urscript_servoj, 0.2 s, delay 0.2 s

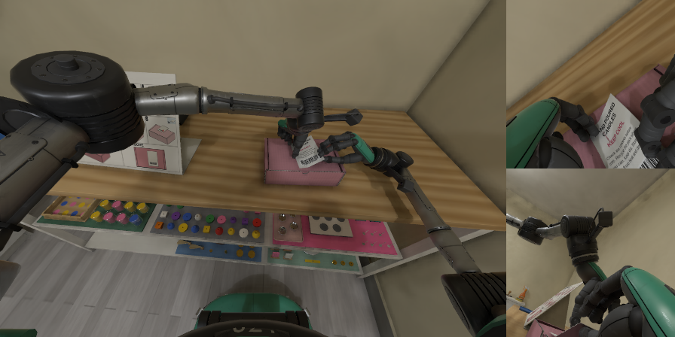R joints 26 35 -8 74 142 -85 -82, 488 -201 106, 4 93 -36, 16 35 92, 9, tips 11 32 124, 22 56 125, 5 57 124, -10 42 57, -22 41 51. L joints 104 2 -103 81 59 -72 86, 544 -128 83, 3 -1 -100, -100 4 -3, 41, tips 15 -18 124, 24 -73 125, 6 -74 125, -10 -40 66, -21 -39 60. Torso joints 243. Base. Head 0 41. Camera 138 0 442, 66 0 -75, 0 -100 0
servoj([0.4520, 0.6191, -0.1390, 1.3001, 2.4752, -1.4787, -1.4268]) # right
rq_move(230) # right
set_thumb([0.011, 0.032, 0.124]) # right
set_index([0.022, 0.056, 0.125]) # right
set_middle([0.005, 0.057, 0.124]) # right
set_ring([-0.010, 0.042, 0.057]) # right
set_little([-0.022, 0.041, 0.051]) # right
servoj([1.8073, 0.0312, -1.7954, 1.4142, 1.0305, -1.2507, 1.4978]) # left
rq_move(146) # left
set_thumb([0.015, -0.018, 0.124]) # left
set_index([0.024, -0.073, 0.125]) # left
set_middle([0.006, -0.074, 0.125]) # left
set_ring([-0.010, -0.040, 0.066]) # left
set_little([-0.021, -0.039, 0.060]) # left
set_torso([0.243])
set_base([0.000, 0.000, 0.0000])
set_head([0.0009, 0.7191])

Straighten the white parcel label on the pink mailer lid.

servoj([0.4715, 0.6496, -0.1122, 1.2973, 2.4920, -1.5004, -1.3838]) # right
rq_move(225) # right
set_thumb([0.017, 0.033, 0.124]) # right
set_index([0.023, 0.060, 0.125]) # right
set_middle([0.006, 0.060, 0.125]) # right
set_ring([-0.010, 0.040, 0.063]) # right
set_little([-0.021, 0.039, 0.056]) # right
servoj([1.8017, 0.0293, -1.8024, 1.4096, 1.0279, -1.2481, 1.4971]) # left
rq_move(141) # left
set_thumb([0.015, -0.019, 0.125]) # left
set_index([0.023, -0.077, 0.126]) # left
set_middle([0.007, -0.076, 0.126]) # left
set_base([0.000, 0.000, -0.0001])
set_head([-0.0017, 0.7192])
